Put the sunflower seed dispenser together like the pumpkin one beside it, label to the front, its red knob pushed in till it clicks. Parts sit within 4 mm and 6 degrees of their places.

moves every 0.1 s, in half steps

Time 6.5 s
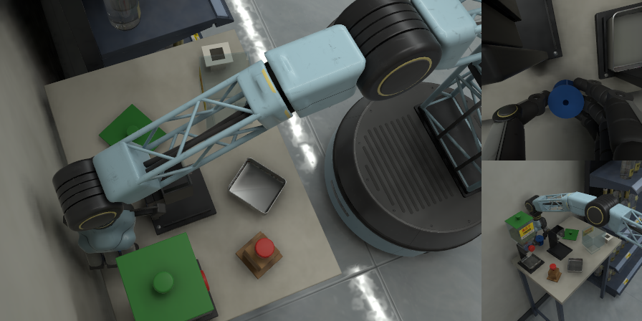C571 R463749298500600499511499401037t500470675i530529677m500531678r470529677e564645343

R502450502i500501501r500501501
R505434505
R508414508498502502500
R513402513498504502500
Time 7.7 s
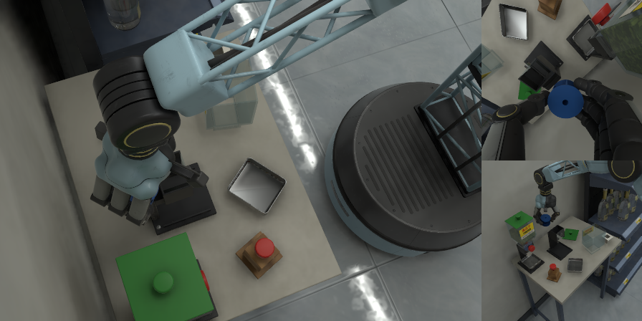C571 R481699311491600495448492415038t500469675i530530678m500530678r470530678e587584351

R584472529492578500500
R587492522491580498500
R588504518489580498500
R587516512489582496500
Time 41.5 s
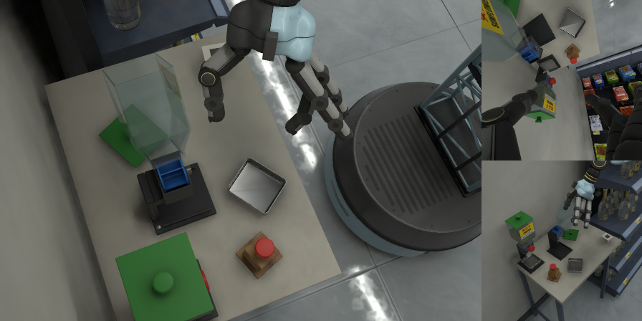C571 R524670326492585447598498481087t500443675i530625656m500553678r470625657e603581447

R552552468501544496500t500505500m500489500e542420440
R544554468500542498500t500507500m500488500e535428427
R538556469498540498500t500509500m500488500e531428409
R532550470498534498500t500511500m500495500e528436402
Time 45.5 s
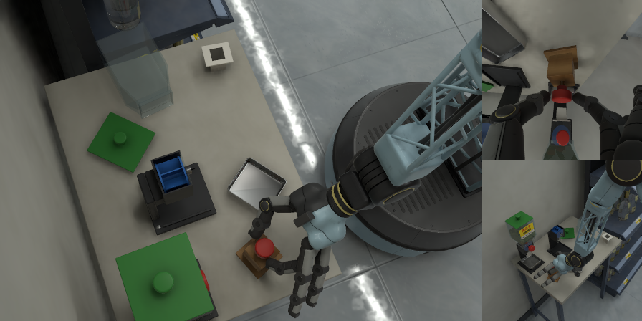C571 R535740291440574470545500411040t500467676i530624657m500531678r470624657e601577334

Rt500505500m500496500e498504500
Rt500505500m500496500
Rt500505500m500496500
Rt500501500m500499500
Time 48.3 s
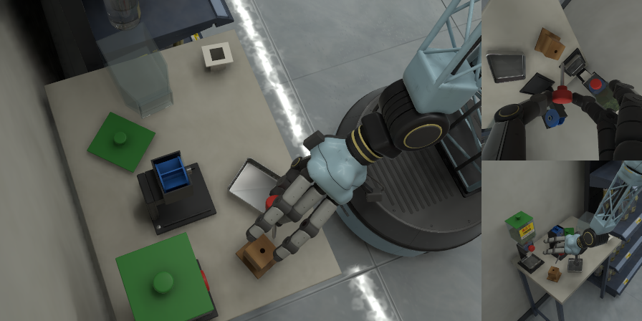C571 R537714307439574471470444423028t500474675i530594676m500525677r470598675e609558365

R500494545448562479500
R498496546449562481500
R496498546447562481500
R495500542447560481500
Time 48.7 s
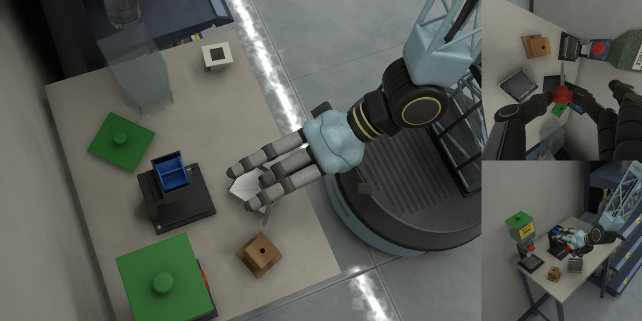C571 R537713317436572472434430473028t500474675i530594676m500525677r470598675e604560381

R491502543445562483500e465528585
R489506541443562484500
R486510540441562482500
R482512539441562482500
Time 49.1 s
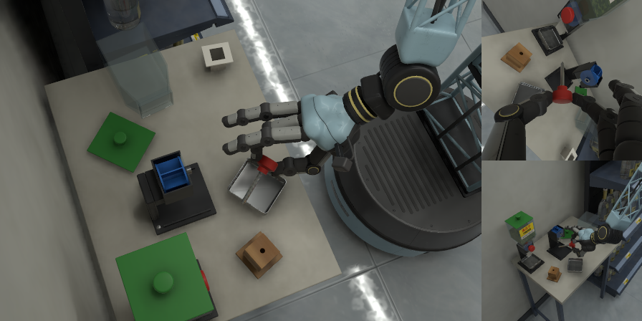C571 R534715326432569474427442536028t500474675i530594676m500525677r470598675e597567400

R477516536439560485500e455568602
R474520530439560485500e452584609
R469522525441556484500
R468522515448548485500
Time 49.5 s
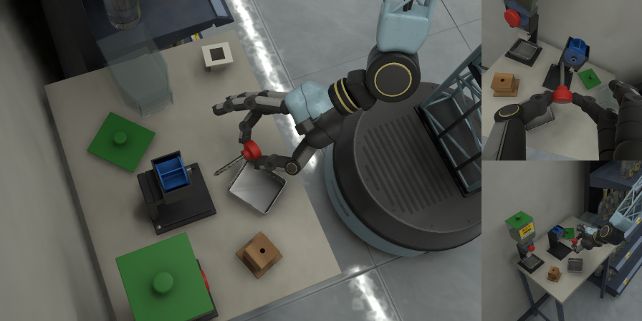C571 R528719332429566475449477583028t500474675i530594676m500525677r470598675e588583422

R471520506456538487500
R476516501467530489500
R482510500478520493500
hold
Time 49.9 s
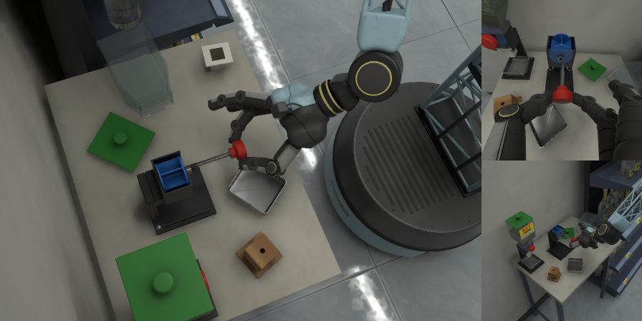C571 R523722332429566475466500594028t500474675i530594676m500525677r470598675e583595432

hold
hold
hold
R496502493
R491504488
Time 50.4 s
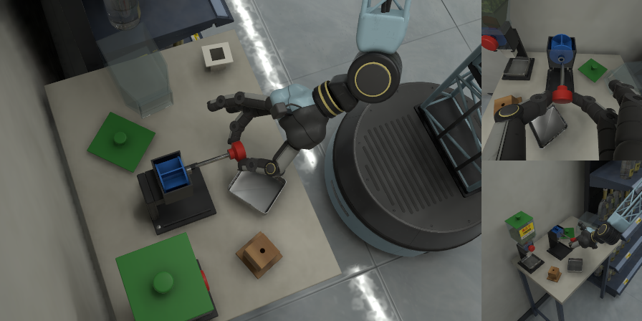C571 R522722331429566474466500594028t500474675i530594676m500525677r470598675e582596432

R489502488
R489500494
R487498497
R485500495
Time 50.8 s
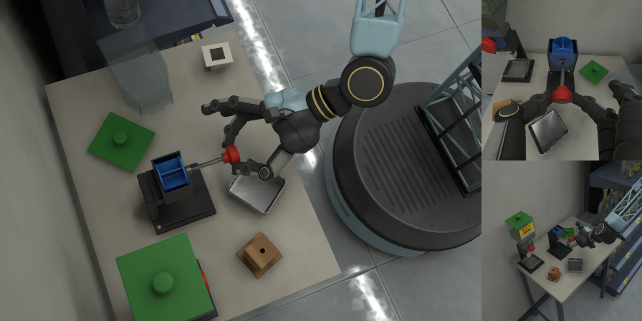C571 R519722330429566474466500594028t500474675i530594676m500525677r470598675e581597430

R489500496
hold
R502498500
hold
hold
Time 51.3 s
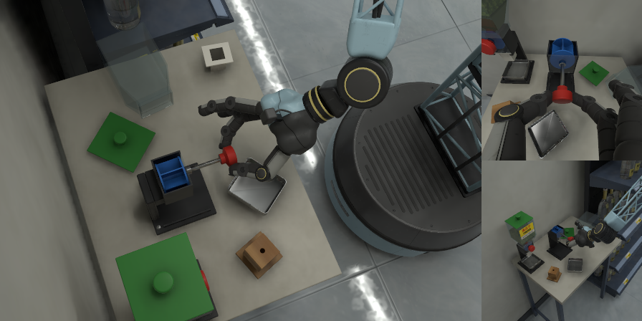C571 R519722329429566474466500594028t500474675i530594676m500525677r470598675e581597430

hold
R491500496
R482500492
R473500488e492508492
R466498487e490510490
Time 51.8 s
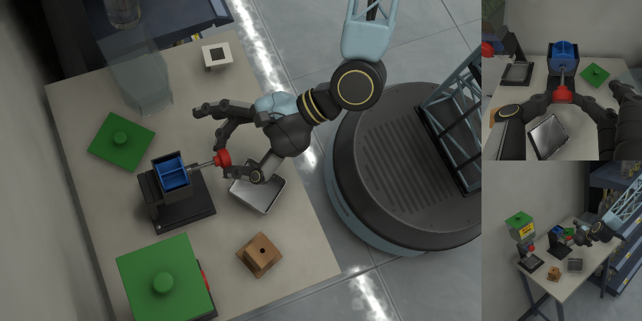C571 R515722328429566474466500594028t500474675i530594676m500525677r470598675e580598428

R464498487
R466500487
R473500488
R477500491
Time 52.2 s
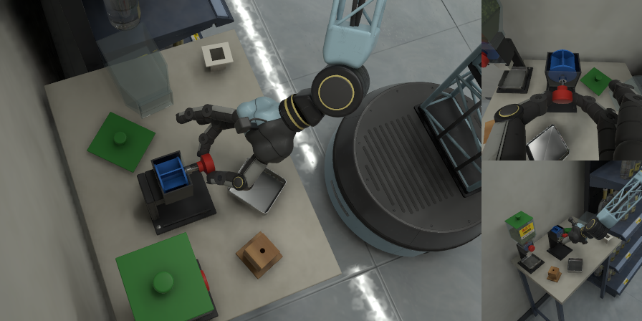C571 R508722325429566474466500594028t500474675i530594676m500526677r470598675e578599425

R477502491
R477504491
R480508492
R476510491
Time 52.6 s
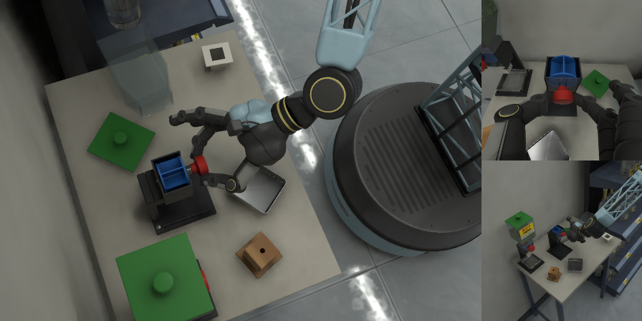C571 R505722324429566474466500594028t500475674i530594676m500526677r470598675e577599424

R476508491
R476508493
hold
hold
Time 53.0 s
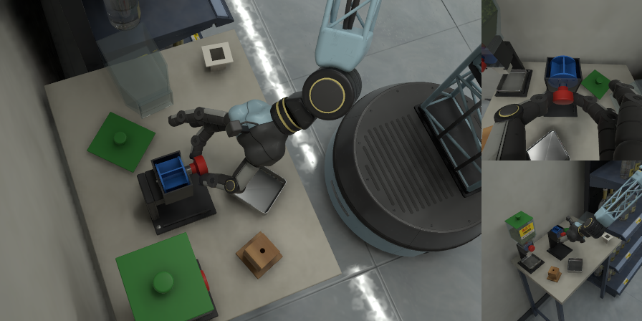C571 R505722324429566474466500594028t500475674i530594676m500527676r470598675e577599423

R485506495
R494504499
R498502500
R502500502
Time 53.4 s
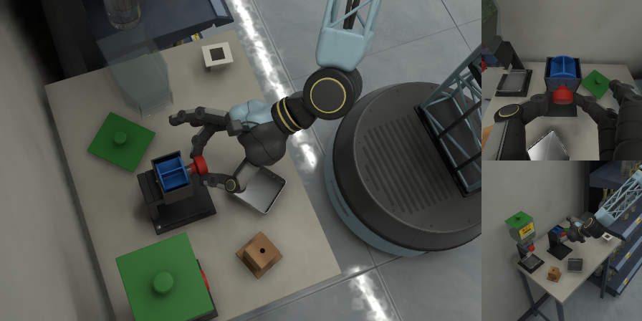C571 R505722324429566475466500594028t500475674i530594676m500526677r470598675e577599424

R502500502
hold
hold
R500502500500500500500t500518493m500471489
R498502498t500501500m500499500
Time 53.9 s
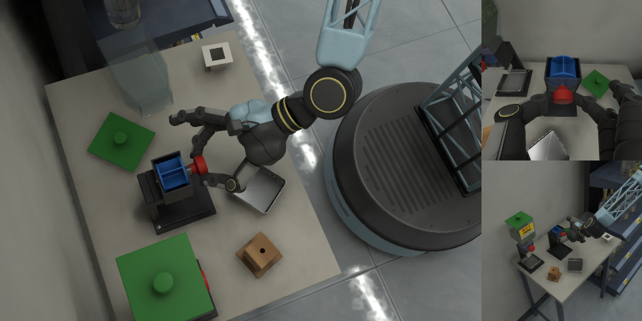C571 R505722324429566474466500594029t500475674i530594676m500526677r470598675e577599424

Rt500499500m500500501
hold
Rt500499500m500499500
Rt500499500i500502499m500500499r500502499
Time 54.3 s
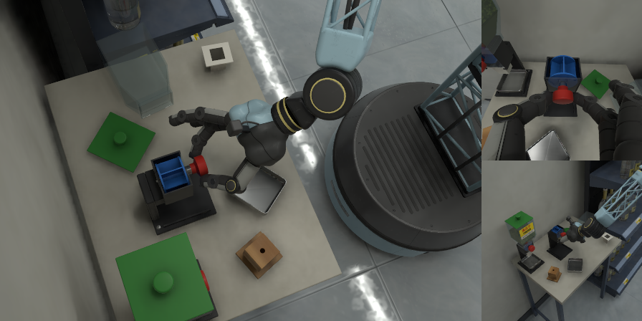C571 R505722324429566474466500594034t500472674i530594676m500529678r470599675e577599424

Rt500496500m500502499
Rt500496500m500503499
hold
R509496502t500497500i500512494m500501500r500510494
R527486511t500497501i500519489m500501501r500515491
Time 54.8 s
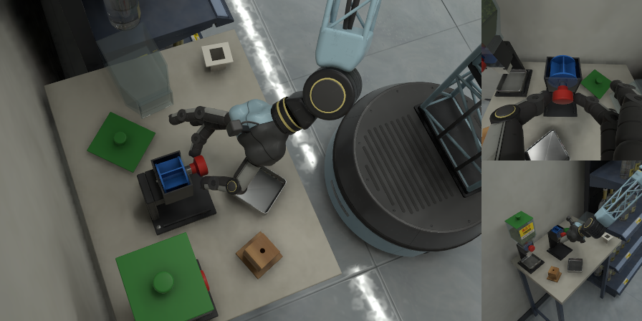C571 R506722324429566474466500594040t500468674i530598674m500531677r470602673e578598424

R544476515502500500500i500517490m500501501r500515490e523470511
R560474511507502494500t500498501i500516489m500501501r500512491e529452492
R564482500514504489500i500512491r500509492
R559496487523506483500i500508494r500511491
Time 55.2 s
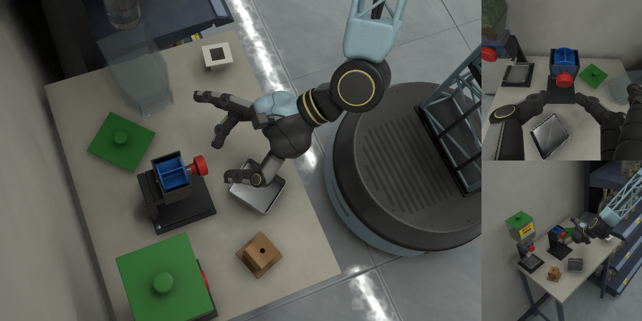C571 R517718326431569479467496594044t500466675i530620661m500533678r470616665e583589422

R553506480528510478500t500498500i500505496m500501500r500508493
R552514474527514474500t500495500m500504500r500506494e509456392
R553520472527520474500t500491500m500508500r500505496e490492408
R556532474524530476500t500489500m500510500e474518409
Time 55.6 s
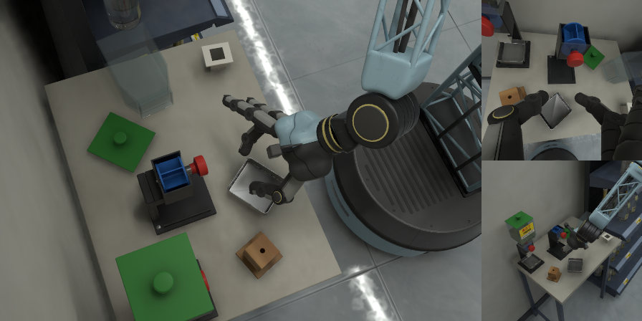C571 R529720322443582500475483595051t500462675i530624657m500536678r470621661e584580401

R558544473517544486500t500488500m500511500e464538399
R556550473512552499500t500488500m500512500r500503497
R550554477505550513500t500488500m500512500
R545556482499548525500t500488500m500512500
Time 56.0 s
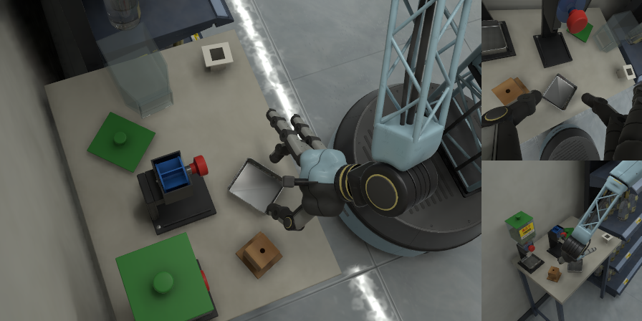C571 R540731318448582525509476597078t500448676i530624657m500550678r470623659e577589380

R540556485495542534500t500488500m500511500r500503497
R534558488494536536500e471576406
R527558492494530536500e473580416
R520556498495526532500
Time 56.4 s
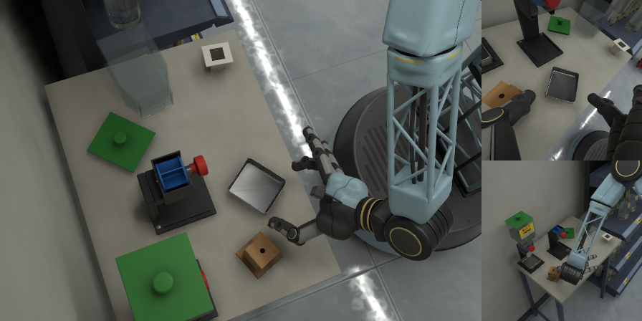C571 R547743316438569537540488591100t500438676i530624657m500561678r470622659e571605360

R512550499499516523500
R503538503501508514500
R499520504
R500506502
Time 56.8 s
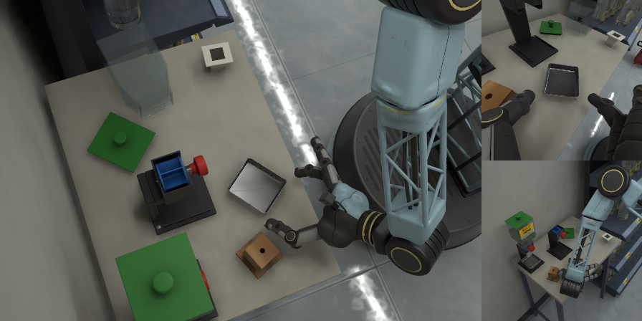C571 R548751316433561542549494587101t500437676i530624657m500561678r470622659e569615351

hold
hold
R490514508
R481528514
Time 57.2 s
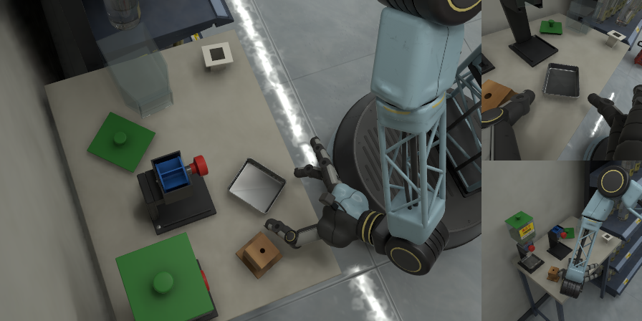C571 R548752317433561542549494587101t500437676i530624657m500561678r470622659e569616351

R477534515502498500500
R480530513t500505500m500498500r500503498
R486524509t500508500m500495500
R489518506t500507500m500492500
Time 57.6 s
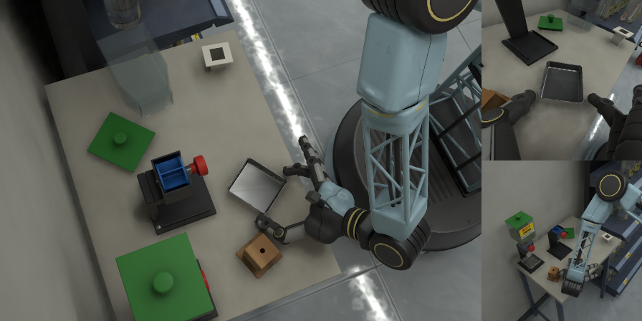C571 R544759320433561542548493587095t500441676i530624657m500559678r470624658e567621352

R495508503t500503500m500495500
Rm500495500
Rt500497500m500499500
Rt500512500i500497503m500477498r500496503
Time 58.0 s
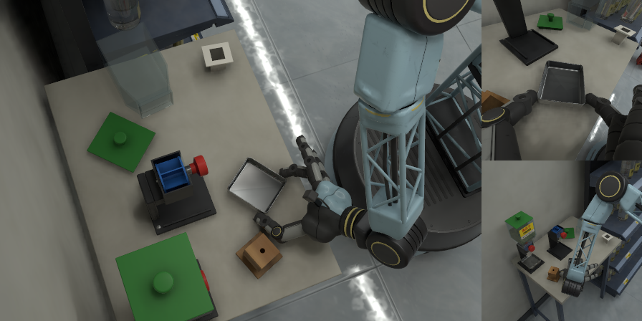C571 R543759320433561542548493587088t500442676i530624657m500554678r470624657e566621352

Rt500528497i500493506m500455490r500493506
Rt500539493i500493506m500443482r500492506
Rt500534494i500492506m500452486r500492506
Rt500532495i500492506m500455488r500492506
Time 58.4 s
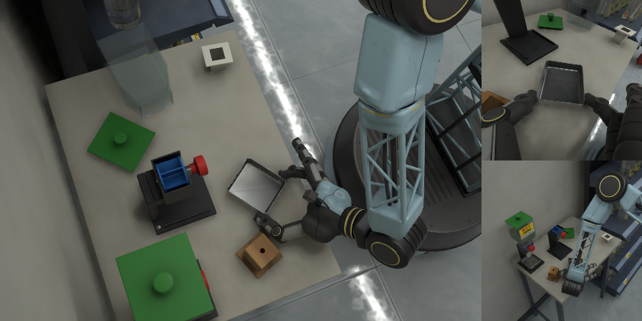C571 R543759320433561542548493587083t500444675i530616664m500551678r470615664e566621352

R500494500t500526497i500492506m500463492r500492505
R500484500t500522498i500492505m500468494r500492505
R500470500t500519499i500492505m500472496r500492505e503478514
R500466502t500517499i500492505m500474496r500492505
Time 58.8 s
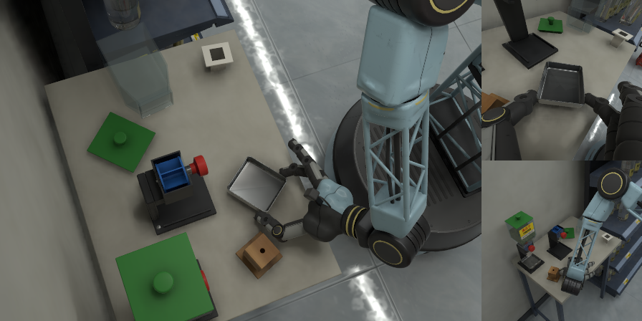C571 R543755320433561542548493587084t500444676i530606671m500551678r470605671e567619353

R500478502i500492505m500475496r500492504
Rr500492504
Rm500474496r500493504
R500498500t500518499m500473496
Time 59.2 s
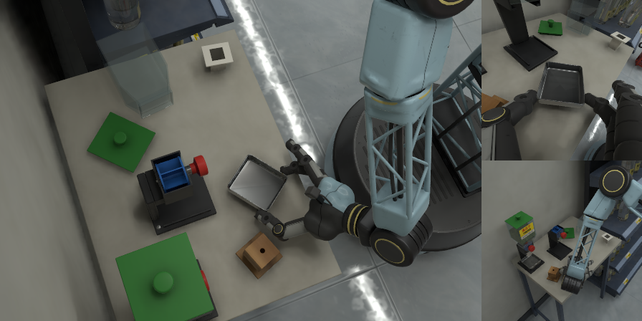C571 R543754320433561542548493587084t500444676i530600675m500551678r470596675e567616354

hold
hold
R487486505496492499500
R471472508491480498500t500520498m500472495
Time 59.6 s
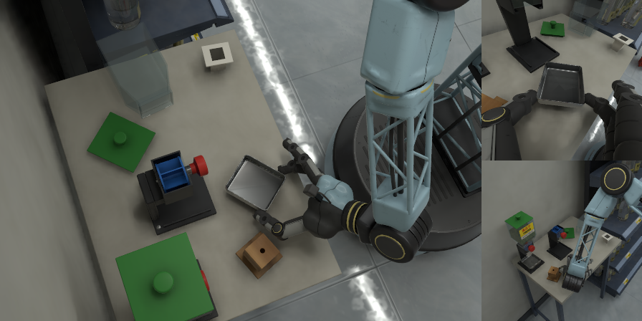C571 R541751320432562538544494590084t500444676i530599675m500551678r470595677e568615356

R454468514490466494500t500530495i500501499m500457489r500502499
R440474515492454493500t500541491m500442480
R432482517497446497500t500542491i500500499m500440479r500501499
R432488519500442500500i500498501e508464592
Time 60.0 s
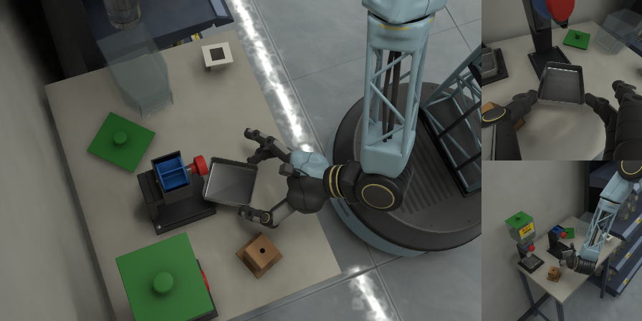C571 R528747323426566511511496599083t500445676i530599674m500551678r470596676e570603372

R434498518501442504500i500496502r500499500
R436506518500444508500t500542490i500496502
R439514513501450512500
R445520512501456514500
